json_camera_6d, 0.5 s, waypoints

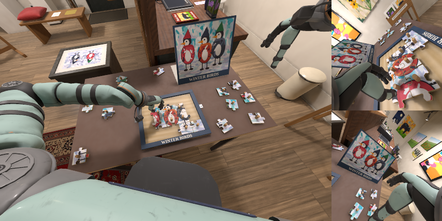R 309 -169 328, 4 49 87, 18 -86 48, 81, tips 13 -10 103, 18 89 104, 3 90 105. L -44 -7 551, 3 46 88, -84 50 -23, 22, tips 12 -21 105, 20 -56 105, 6 -56 106. Camera 529, -4 -50 -87
{"right": {"position": [0.309, -0.169, 0.328], "rotation": [-0.983, -0.135, 0.126, 0.179, -0.859, 0.479], "gripper": 0.081, "thumb": [0.013, -0.010, 0.103], "index": [0.018, 0.089, 0.104], "middle": [0.003, 0.090, 0.105]}, "left": {"position": [-0.044, -0.007, 0.551], "rotation": [0.546, 0.733, -0.406, -0.837, 0.497, -0.229], "gripper": 0.022, "thumb": [0.012, -0.021, 0.105], "index": [0.020, -0.056, 0.105], "middle": [0.006, -0.056, 0.106]}}

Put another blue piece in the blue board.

{"right": {"position": [0.309, -0.169, 0.328], "rotation": [-0.983, -0.134, 0.127, 0.179, -0.859, 0.480], "gripper": 0.081, "thumb": [0.013, -0.010, 0.103], "index": [0.018, 0.089, 0.104], "middle": [0.003, 0.090, 0.105]}, "left": {"position": [-0.211, -0.032, 0.555], "rotation": [0.299, 0.834, -0.464, -0.954, 0.277, -0.117], "gripper": 0.026, "thumb": [0.013, -0.020, 0.105], "index": [0.020, -0.059, 0.105], "middle": [0.006, -0.059, 0.106]}}
